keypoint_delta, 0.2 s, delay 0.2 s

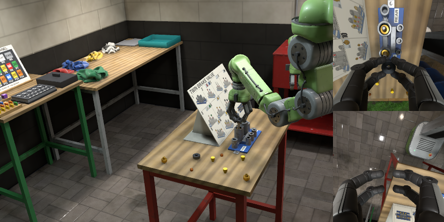R 618 755 1830, 0 100 0, -23 0 -97, 16, tips 19 -16 131, 18 16 131, -18 16 131, -18 -17 131. L 266 744 1501, 0 100 -1, 85 -1 -52, 9, tips 19 13 145, 18 -13 145, -18 -12 145, -18 13 145. Base. Camera 882, -4 41 91, 100 9 0

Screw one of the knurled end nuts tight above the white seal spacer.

R500500500t500500500i500500500m500501500r500500500 L500502520492500508505499493t500494497i500509497m500509496r500491496 B500500500
